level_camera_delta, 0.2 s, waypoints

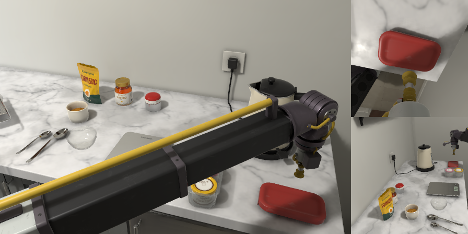R 310 566 620, 0 100 0, 98 0 19, 40. Camera 1589, 0 54 84, 100 0 0

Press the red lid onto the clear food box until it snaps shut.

R500500500500499500500
